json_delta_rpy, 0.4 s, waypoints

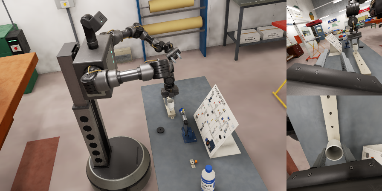R 491 -39 837, 0 0 -100, 97 24 0, 48. L 570 308 968, 27 -96 1, -85 -24 -47, 41. Base. Camera 482 -1408 1967, -10 79 -61, 99 3 -12

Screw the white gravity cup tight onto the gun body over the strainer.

{"right": {"position": {"x": 19.5, "y": -58.3, "z": 103.1}, "rotation": {"roll": 0.2, "pitch": -0.3, "yaw": 25.8}, "grip": 0.39}, "left": {"position": {"x": 0.2, "y": -0.1, "z": -0.2}}, "base": {"forward": -0.1, "left": 0.0, "turn_left": 0.0}}
